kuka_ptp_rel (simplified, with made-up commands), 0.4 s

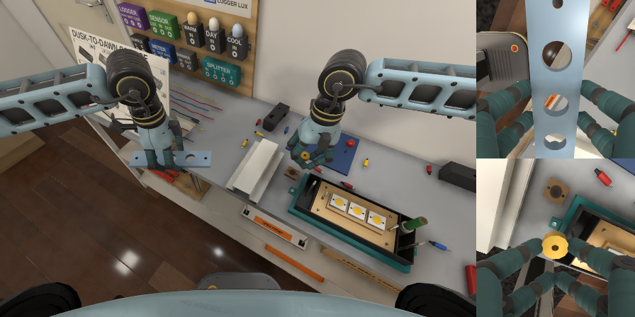R joints 107 50 -107 114 -76 84 -24, 406 -171 953, -11 1 -99, -8 -100 0, 20, tips 19 -18 130, 19 18 131, -19 6 127, -19 -7 127. L joints 93 53 -90 119 -87 91 67, 408 170 959, 0 -1 -100, 100 0 0, 40, tips 18 29 131, 19 -28 131, -19 -28 131, -19 28 131. Torso joints 675. Base. Head 0 55. Camera 126 3 1364, 57 0 -82, 0 -100 0

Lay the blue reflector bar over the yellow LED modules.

R: PTP_REL {A1 0.07, A2 -0.07, A3 0.04, A4 0.17, A5 0.01, A6 0.02, A7 0.24}
R: GRIP(4.9)
L: PTP_REL {A1 0.02, A2 0.27, A3 0.03, A4 0.25, A5 0.00, A6 -0.03, A7 -0.02}
L: GRIP(25.5)
SET_base({forward -1.4, left -30.6, turn_left -11.81})
